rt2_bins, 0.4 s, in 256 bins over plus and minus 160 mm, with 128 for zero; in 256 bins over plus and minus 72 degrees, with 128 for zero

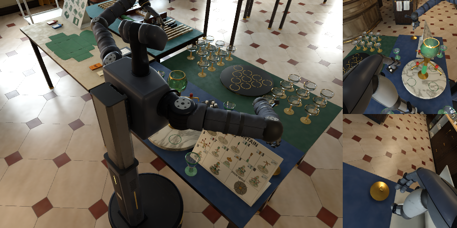R 508 -454 195, 9 -1 -100, -18 -98 0, 32, tips 14 23 125, 24 70 125, 6 70 126, -10 40 66, -21 39 60. L 430 391 522, -42 -27 -87, -54 84 0, 96, tips 15 10 123, 24 -104 125, 6 -104 125, -10 -40 66, -21 -39 59. Base. Camera -445 -698 1193, 50 52 -70, 73 -68 2

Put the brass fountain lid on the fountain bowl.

0 133 85 63 129 136 101 168 128 128 128 128 128 128 128 128 128 128 128 128 128 128 128 128 128 128 128 128 128 1 128 128 128 128 128 128 128 128 128 128 128 128 128 128 128 128 128 128
